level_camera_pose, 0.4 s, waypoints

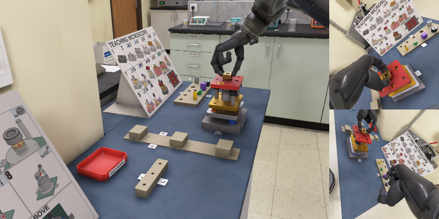R 323 236 1174, 1 100 0, -92 1 -38, 16, tips 17 25 106, 17 69 108, 6 43 74, -10 40 66, -22 39 59. L 196 262 900, 0 100 0, 92 0 -39, 22, tips 15 -28 124, 24 -65 125, 7 -65 125, -10 -42 56, -22 -42 51. Base. Camera 439, -1 40 92, 100 2 0
R581559543501600500408501462016t500500500i500500500m500500500r500500500l500500500 L549565475500600500592500461022t500500500i500500500m500500500r500500500l500500500 B500500500

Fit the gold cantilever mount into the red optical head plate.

R581559544500600500408500460016t499500500m500501500r500500499l501500499 L549566475500600504593501462007t501491498i499504499m500505498r499500501 B500499500
